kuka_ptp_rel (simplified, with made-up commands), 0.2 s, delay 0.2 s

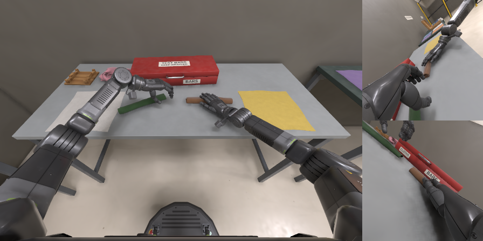R joints 48 39 -64 77 46 -14 14, 626 -159 821, 41 24 -88, 76 44 48, 30, tips 56 103 74, 27 143 97, 5 153 102, -18 145 98, -40 123 85. L joints 60 25 -46 64 95 -61 -54, 608 81 936, 12 -33 -94, -32 88 -35, 50, tips 15 -14 124, 21 -79 125, 4 -80 125, -13 -80 122, -27 -82 109. Torso joints 309. Base. Head 0 49. Camera 85 0 1395, 64 0 -77, 0 -100 0

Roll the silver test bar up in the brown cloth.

R: PTP_REL {A1 1.67, A2 -0.36, A3 -2.15, A4 -1.67, A5 2.41, A6 1.13, A7 -1.02}
R: GRIP(28.2)
L: PTP_REL {A1 -0.01, A2 0.01, A3 -0.01, A4 0.05, A5 -0.01, A6 0.01, A7 0.03}
L: GRIP(49.9)
